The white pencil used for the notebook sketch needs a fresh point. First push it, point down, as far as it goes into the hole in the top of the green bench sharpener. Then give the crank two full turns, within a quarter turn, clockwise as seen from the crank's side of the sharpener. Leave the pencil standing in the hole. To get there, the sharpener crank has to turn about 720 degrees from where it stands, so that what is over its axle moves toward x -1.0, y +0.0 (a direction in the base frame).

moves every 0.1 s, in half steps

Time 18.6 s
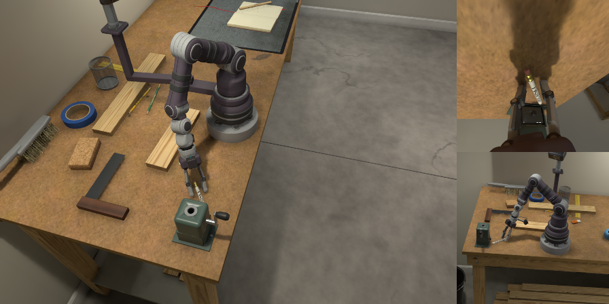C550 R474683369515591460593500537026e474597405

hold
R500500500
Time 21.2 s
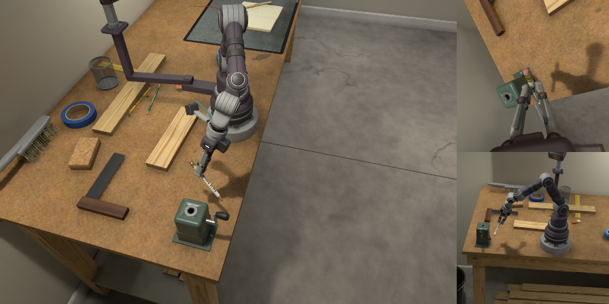C550 R480649361463591483540532586008e500584410

R507446478514470538500
R506448476515470540500
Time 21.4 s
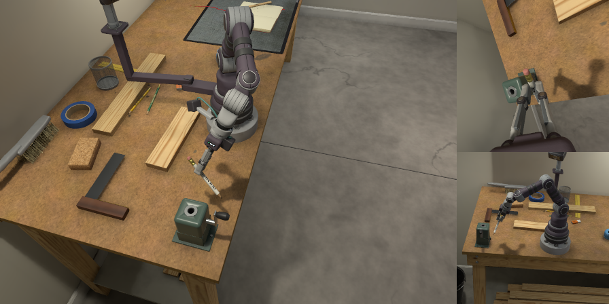C550 R480646360457589483532532589008e503585409

R502450475515470540500
R502452472515470540500
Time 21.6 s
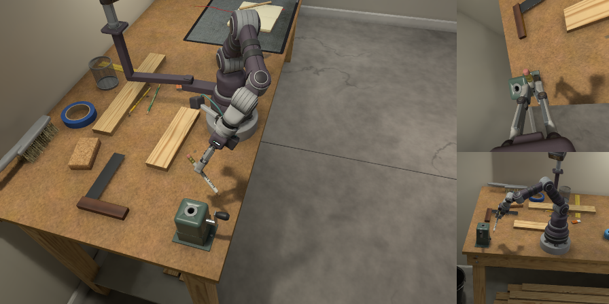C550 R481641358447583483519531593008e507586408

R501456470513470539500
R500460469513470539500
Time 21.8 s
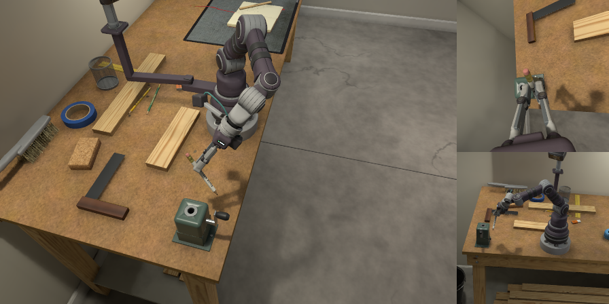C550 R481638356442579482510529595008e510588407

R498464467513470539500
R496470464513470539500
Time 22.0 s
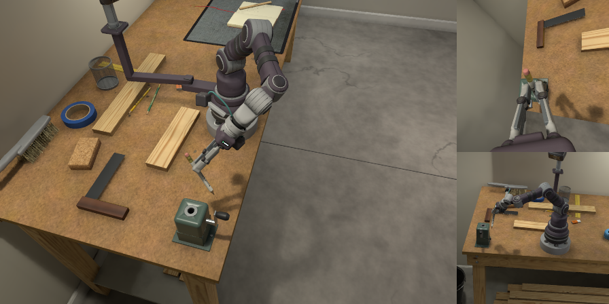C550 R481634353434572479497525597008e513590406

R494474463513470539500
R493482461513470539500
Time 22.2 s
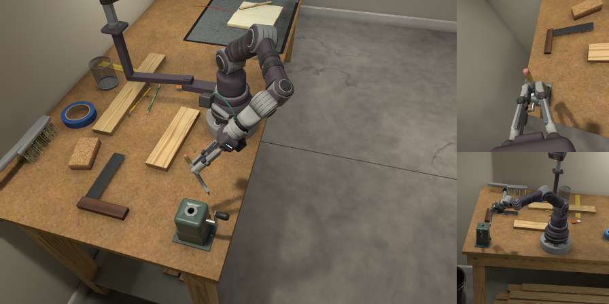C550 R480632351429567477489522597008e516593405

R492486460515472540500
R491494458514472538500
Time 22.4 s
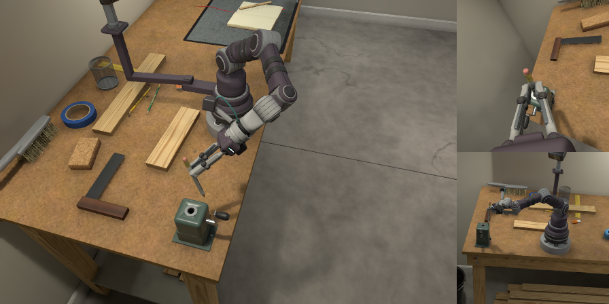C550 R480631347424558472477515596008e518595403

R491498458513472536500
R489502462510476533500
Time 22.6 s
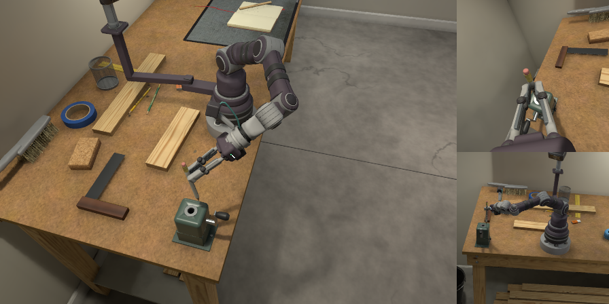C550 R479630344421553470470510595008e519598402

R490504467508480528500
R493504477506486519500
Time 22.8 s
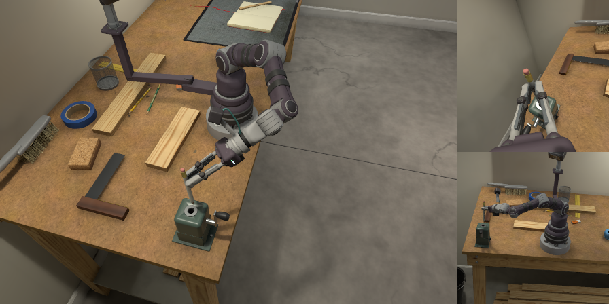C550 R478631341418545465462503593008e520600401

hold
hold
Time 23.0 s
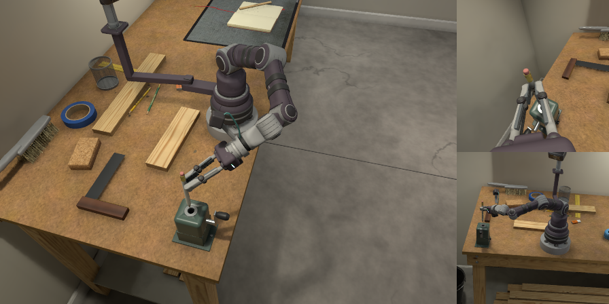C550 R478631339417543463460501591008e520601400

hold
hold
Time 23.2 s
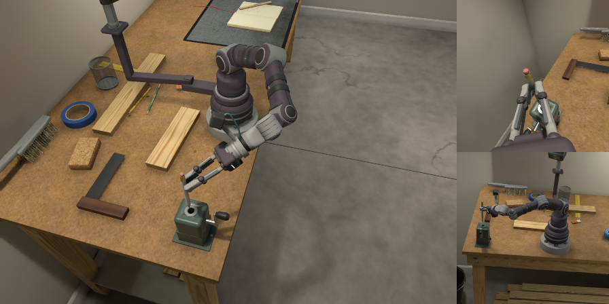C550 R478631339417542463459500591008e520601400

R500512503
R500526506
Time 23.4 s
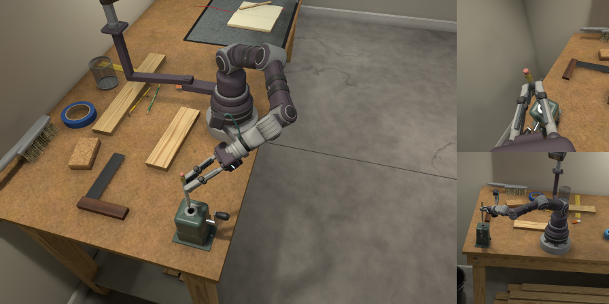C550 R478632339417542463459500591008e520601400

R500540506502500499500
R501550504
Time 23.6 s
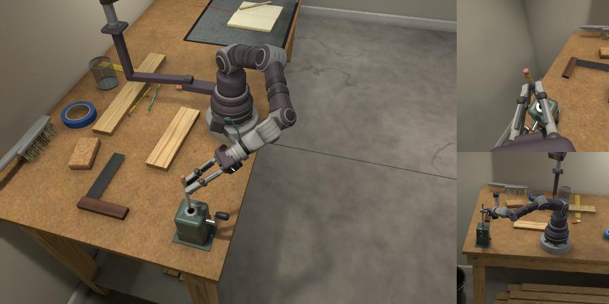C550 R477635340417542463459500591008e520602400

R501556502
R500558500
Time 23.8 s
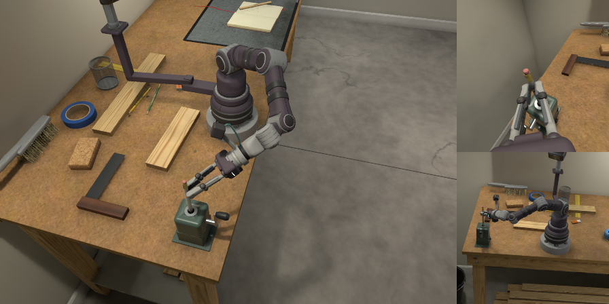C550 R478639340417542463459500591008e521603399

R500554500
R500548500
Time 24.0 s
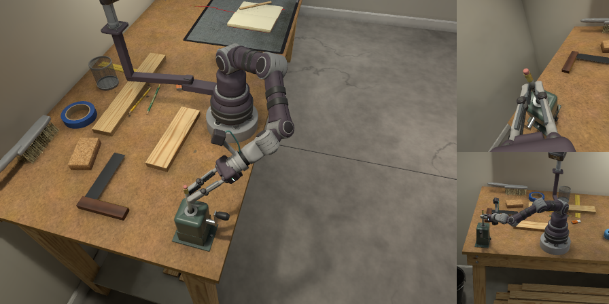C550 R478643340417543463459500591008e521605398

R500540500
R500530500
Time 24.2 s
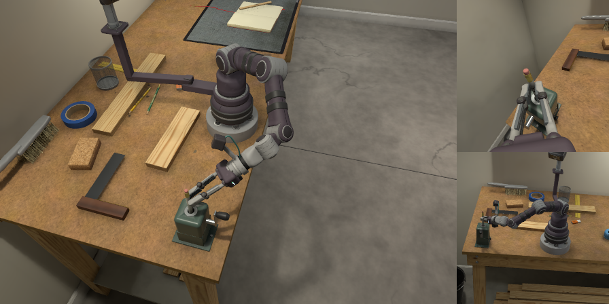C550 R478647340417543463459500591008e521607397

R500520500
hold
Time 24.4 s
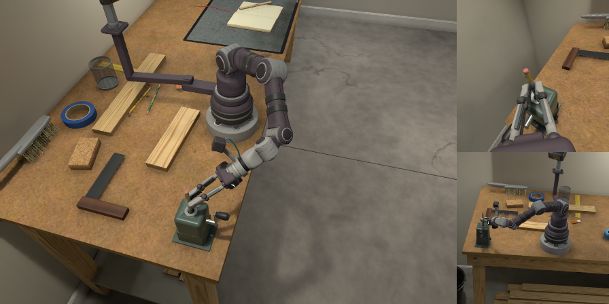C550 R477648340417542463459500591008e521608397

hold
hold
R500506500500500497524
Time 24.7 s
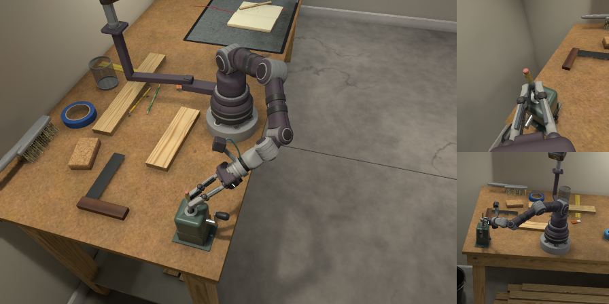C550 R478648340417542463459500591008e521608397

hold
hold
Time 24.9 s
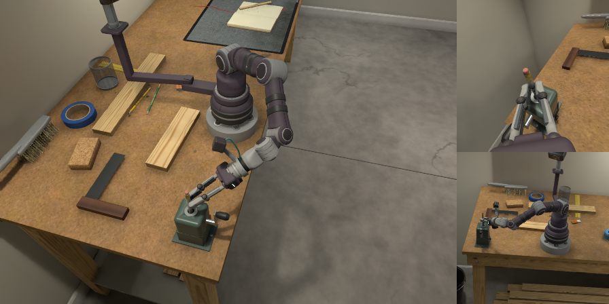C550 R478648340417542463459500591009e521608397

hold
hold
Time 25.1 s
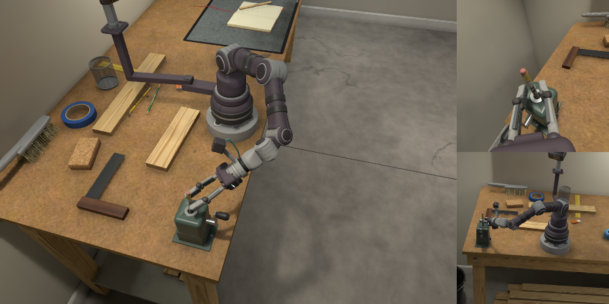C550 R478649340418543463459500591025e521608397

hold
R501498502499500498504
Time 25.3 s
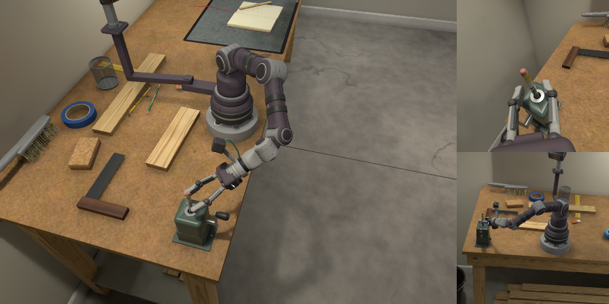C550 R478649340418543463459500591032e521608397

R510496502494504492500
R520492502487506482500e493482504
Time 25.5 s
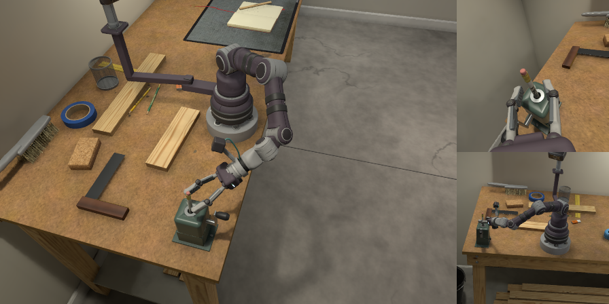C550 R478649340418543463459501591036e521608397

R530492498479508473500e488478505
R533492495474510467500
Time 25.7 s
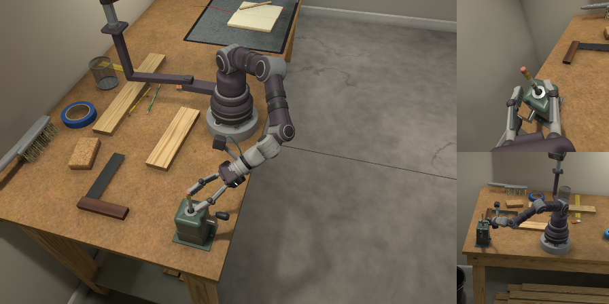C550 R480648340420547462462508592036e520606397

R535498491472512464500
R535502491472514461500
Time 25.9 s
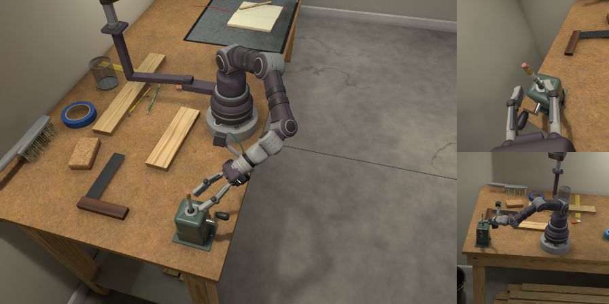C550 R483648339424551461466519592036e519604398

R532506491471514459500
R530508492469514458500
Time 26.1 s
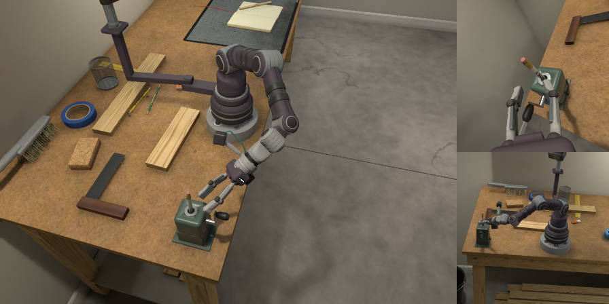C550 R485648339427555460470527592036e518603398

R529512494468512459500
R530514495469512461500
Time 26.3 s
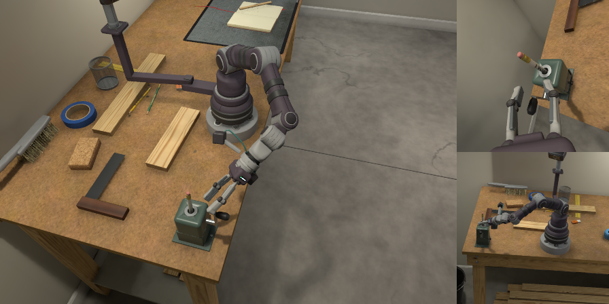C550 R487649338432560458477538590036e517601398

R529514494469514461500
R528516492469514461500
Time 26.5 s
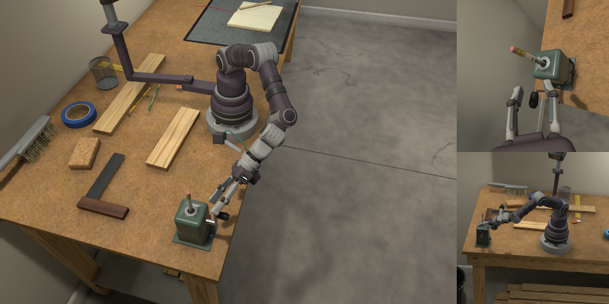C550 R490650338438564454487550586036e515599399

R524518488469514461500
R521520485469514461500
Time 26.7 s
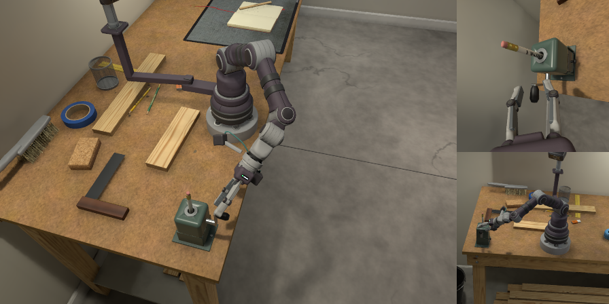C550 R492651337443566450496558581036e514598399

R516522481472514464500
R510522481474512467500
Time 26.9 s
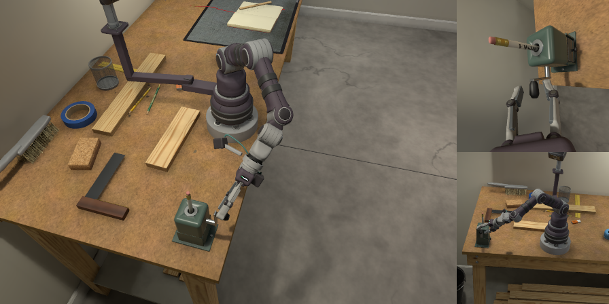C550 R494653336448567447506564576036e512598399

R504520480479510473500
R499518483485508479500
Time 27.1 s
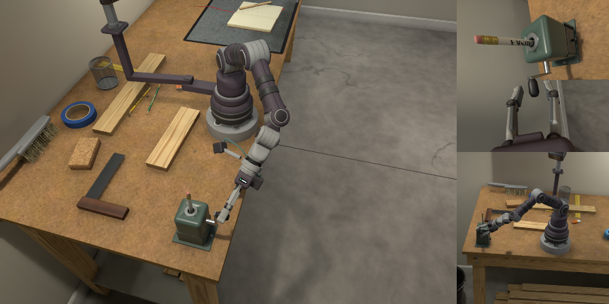C550 R494655334452568444514569571036e511598398

hold
R498506494495502494500
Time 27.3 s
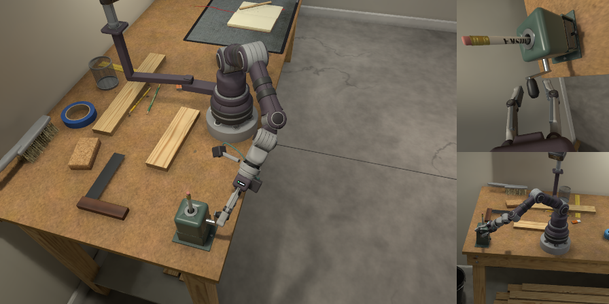C550 R494656333454568443518570569036e510598397

hold
hold
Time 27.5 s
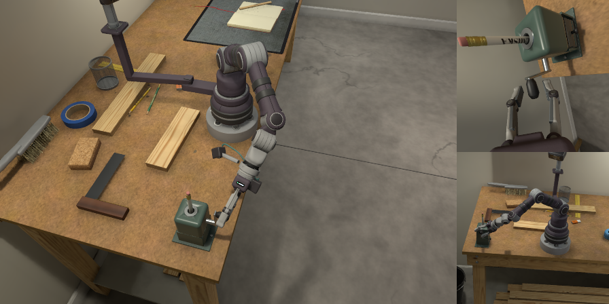C550 R494656333455568442519570568036e510598397

hold
R500500500500500500479
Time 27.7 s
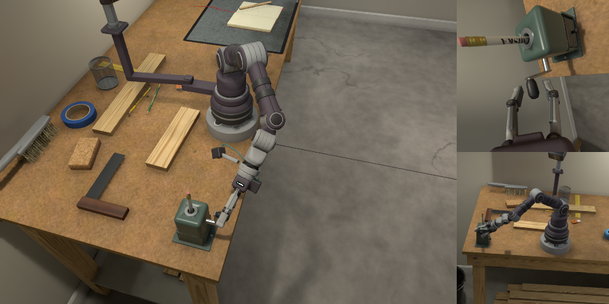C550 R494656333455568442519571568036e510598397

hold
hold
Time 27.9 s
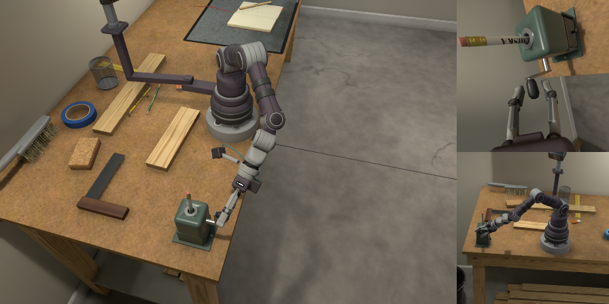C550 R494656333455568442519571568028e510598397

hold
hold
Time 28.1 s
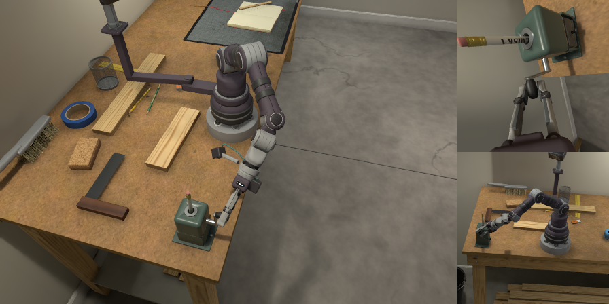C550 R494656333455568442519571568017e510598397

hold
R500500503
R505500515
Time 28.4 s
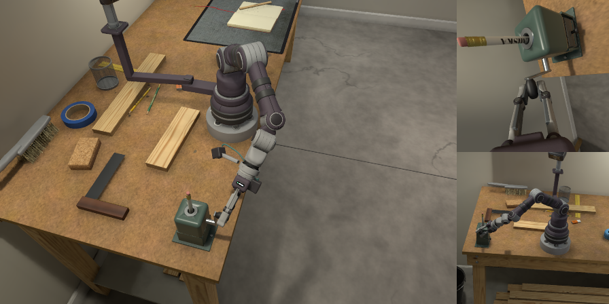C550 R494656333455568442519571568017e510598397

R509502529
R513514546
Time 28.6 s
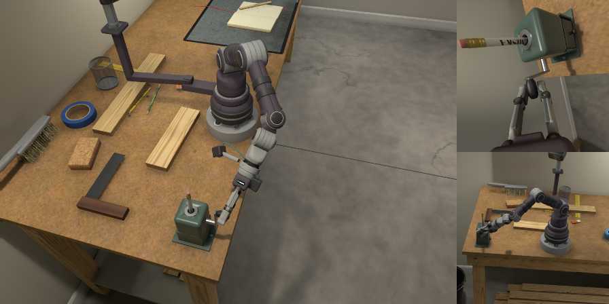C550 R494656334455568442519571568017e510597398

R517528557
R517548554
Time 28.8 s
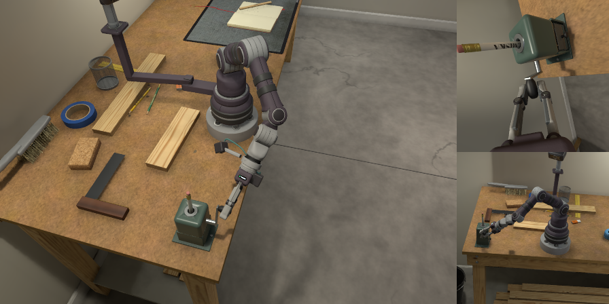C550 R496658338455568442519571568017e511596399

R512566542
R507578523
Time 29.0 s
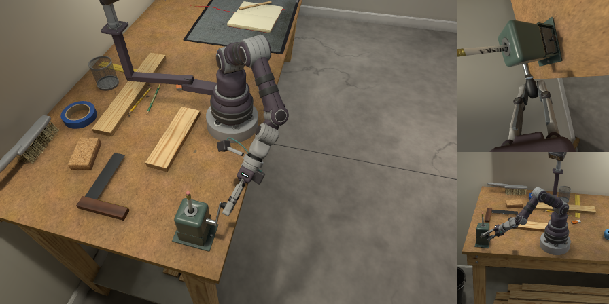C550 R497662342455568442519571568017e512596399

R500580503
R494578481
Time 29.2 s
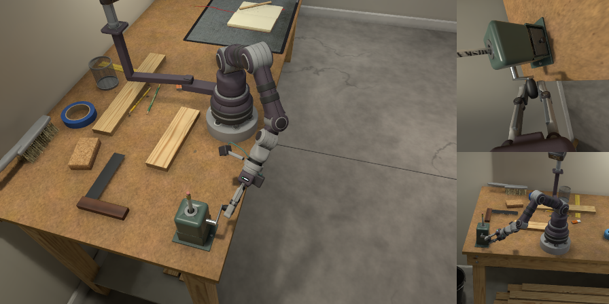C550 R497667343455568442519571568017e513600397

R489570462
R484554445
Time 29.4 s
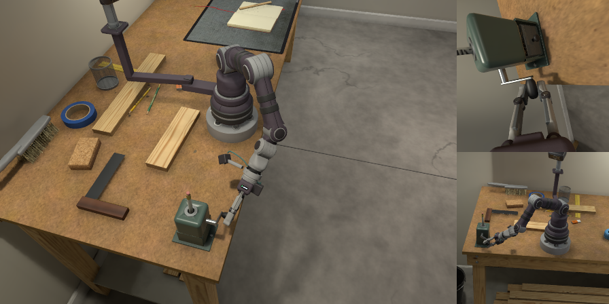C550 R496675341455568442519571568017e513606394

R481536432
R479514426
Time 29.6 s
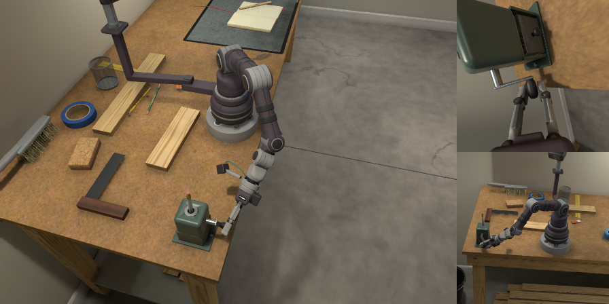C550 R495678336455568442519571568017e513611392

R479494423
R480468428
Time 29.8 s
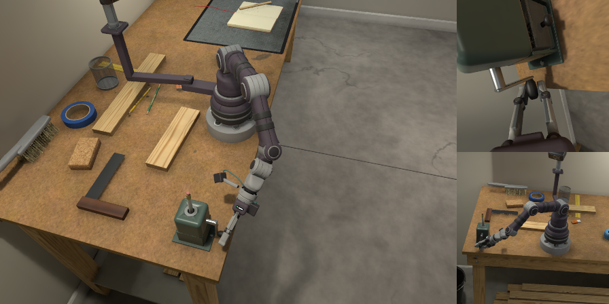C550 R493679330455568443520570568017e512615391

R482448436
R488430455
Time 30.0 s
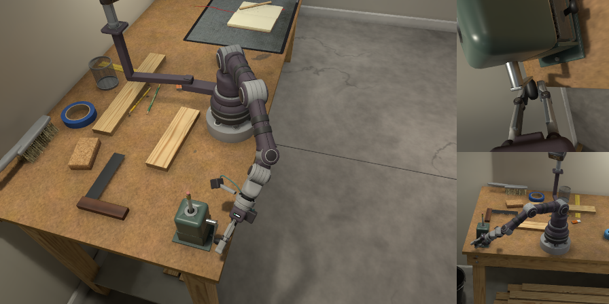C550 R492675324455568443520570568017e511618390

R494420474
R497416497
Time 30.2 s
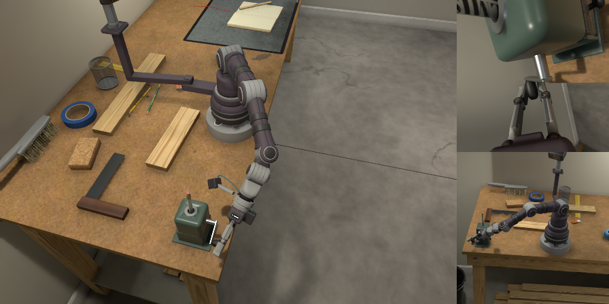C550 R491670322455568442519570568017e510616390

R504420517
R510430539
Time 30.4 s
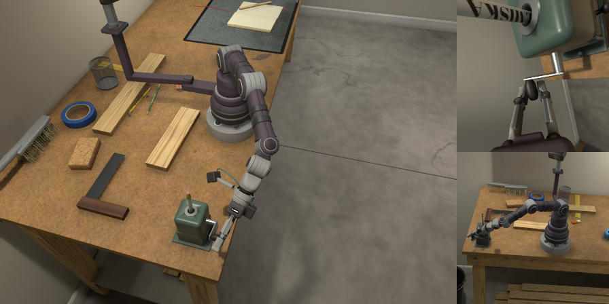C550 R491665322455568442519570568017e510611391

R516442555
R519460565
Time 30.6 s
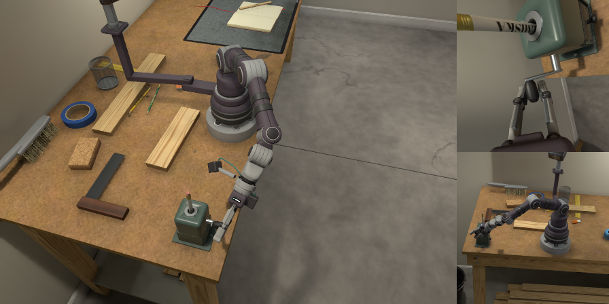C550 R492659327455569443519570569019e510604394

R520474572
R521502577e499452533
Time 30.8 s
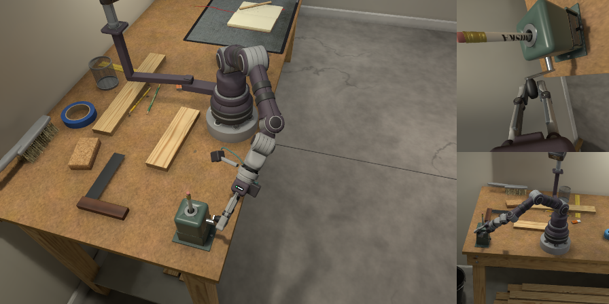C550 R494656332455568442519571568017e511599397

R521526574
R516550562
